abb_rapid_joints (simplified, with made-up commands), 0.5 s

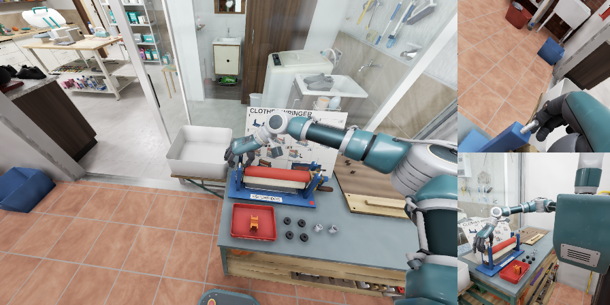R joints 88 33 -99 88 120 -52 -52, 529 24 152, -1 5 -100, -8 100 5, 30, tips 16 29 122, 21 75 125, 4 73 125, -12 104 123, -28 96 106. Torso joints 788. Base. Camera 134 11 630, 69 10 -72, 14 -99 0
MoveAbsJ [88.5,33.2,-98.7,88.2,120.0,-52.3,-52.4], v10, fine, tool0;
g_MoveTo 29.7;
Set_thumb [16.0,29.1,122.5];
Set_index [20.6,74.8,125.1];
Set_middle [4.2,72.9,125.0];
Set_ring [-12.4,104.2,123.0];
Set_little [-28.1,96.4,106.3];
Set_torso [787.9];
Set_base [0.0,0.0,0.0];

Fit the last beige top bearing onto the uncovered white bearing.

MoveAbsJ [92.2,33.9,-96.7,89.4,120.9,-56.2,-49.4], v100, fine, tool0;
g_MoveTo 42.8;
Set_thumb [14.4,16.6,124.7];
Set_index [20.7,72.1,125.1];
Set_middle [4.2,72.6,125.0];
Set_ring [-12.3,107.0,121.8];
Set_little [-27.6,90.5,108.2];
Set_torso [789.3];
Set_base [0.0,-0.3,-0.1];
